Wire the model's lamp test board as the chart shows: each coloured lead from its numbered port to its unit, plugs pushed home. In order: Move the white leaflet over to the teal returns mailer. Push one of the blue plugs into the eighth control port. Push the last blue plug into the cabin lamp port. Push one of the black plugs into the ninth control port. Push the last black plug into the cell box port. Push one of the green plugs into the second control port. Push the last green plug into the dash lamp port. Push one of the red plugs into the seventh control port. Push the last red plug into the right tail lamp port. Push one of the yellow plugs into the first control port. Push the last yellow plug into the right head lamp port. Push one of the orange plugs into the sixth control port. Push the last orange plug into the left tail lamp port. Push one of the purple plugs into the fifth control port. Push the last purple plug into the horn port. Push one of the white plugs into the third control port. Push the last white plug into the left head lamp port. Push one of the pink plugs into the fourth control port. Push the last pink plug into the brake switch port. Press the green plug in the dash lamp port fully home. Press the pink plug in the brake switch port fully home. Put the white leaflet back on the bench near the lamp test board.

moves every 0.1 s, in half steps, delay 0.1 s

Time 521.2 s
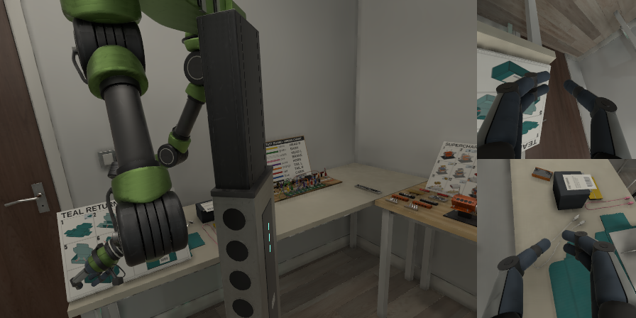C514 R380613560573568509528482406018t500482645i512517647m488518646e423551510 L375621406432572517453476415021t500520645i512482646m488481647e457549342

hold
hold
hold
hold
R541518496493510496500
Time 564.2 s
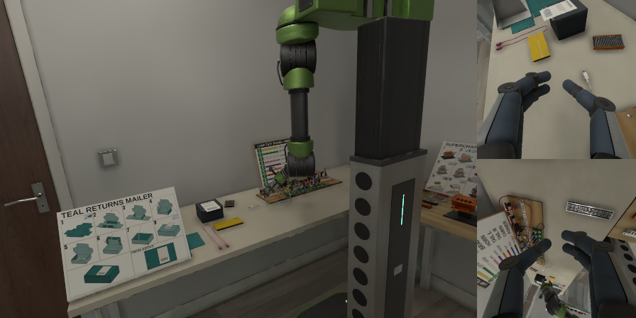C514 R687593623461592508556531423016t500483645i512516647m488516647e663563540 L522626561422559480494524597018t500518645i512483647m488483647e551565474

L382536539504500480500
L371540544504502484500
L380544554498506492500
L405544566488508501500
L466532575478512511500
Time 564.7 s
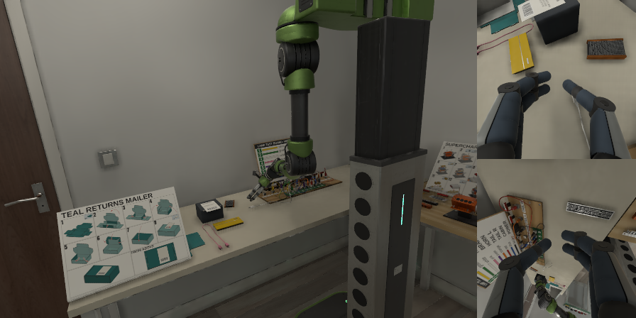C514 R687593623461592508556531423016t500483645i512516647m488516647e663563540 L501633570428567481497525597018t500518645i512483647m488483647e552565480

L533514576472516519500
L587496562473520529500
L608488539479522533500
L574508509487516527500
L528532488
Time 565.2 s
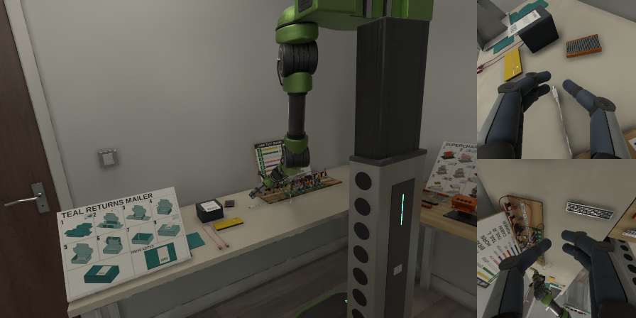C514 R687593623461592508556531423016t500483645i512516647m488516647e663563540 L509635582416551479502541591018t500518645i512483647m488483647e552563498

L495538483
L488528487
R498498499
hold
hold
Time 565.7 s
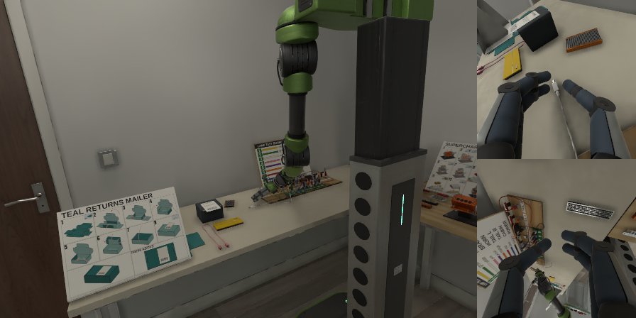C514 R686593623461592508556531423016t500483645i512516647m488516647e663563540 L510640580414547481503542591018t500518645i512483647m488483647e553562501

hold
L491514492500502500500
L483530486500504500500
L477538480
L475534480
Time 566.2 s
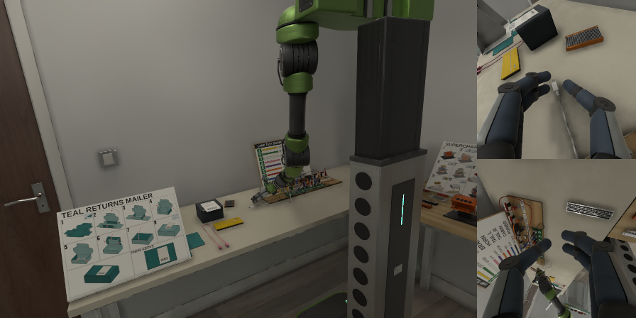C514 R687593623461592508556531423016t500483645i512516647m488516647e663563540 L509643579414547482504543590018t500518645i512483647m488483647e553562501

L483524484
L489520491
L496514495
L499512496
L499508496
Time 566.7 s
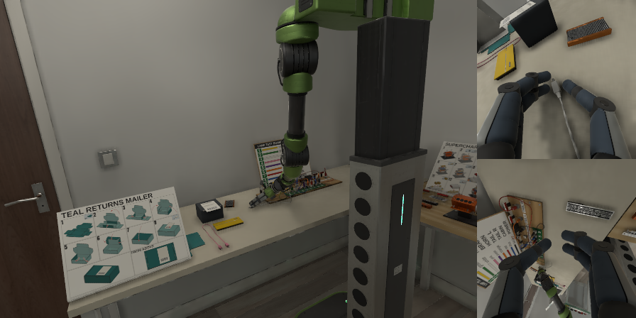C514 R687593623461592508556531423016t500483645i512516647m488516647e663563540 L506647578413547482504542590018t500518645i512483647m488483647e552562502

L499508496
Lt500502501
Lt500503501
hold
Lt500505502
Lt500502501m500509500
Lt500492500m500519492
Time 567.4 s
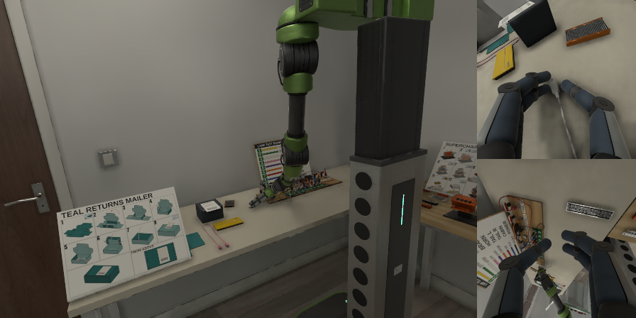C514 R687593623461592508556531423016t500483645i512516647m488516647e663563540 L506648578413546483504542591015t500516645i512483647m488483647e552561503

Lt500482496
Lm500514492
Lm500519490
Lm500520490
Lt500490496m500521489
hold
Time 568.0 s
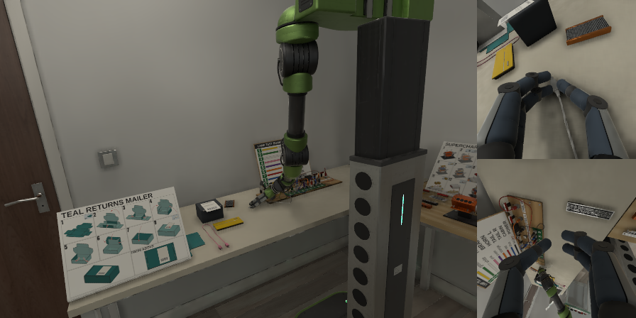C514 R687593623461592508556531423016t500483645i512516647m488516647e663563540 L506648578413547482504542590005t500509645i512483647m488489645e552561503

hold
Lm500520490
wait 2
L501486496
L503468495
L503438497
L504420499502498499500
L503430503511492495500
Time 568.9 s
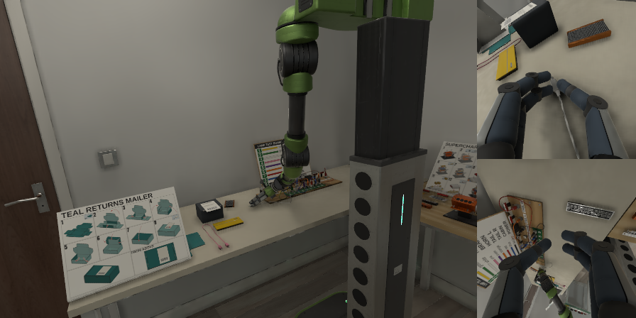C514 R687593623461592508556531423016t500483645i512516647m488516647e663563540 L506645577414547482504542590005t500509645i512483647m488490645e552562500

L504454507522482489500
L506478513531476487500
L507490517535472485500
L510492520537470485500
L513492523537470483500
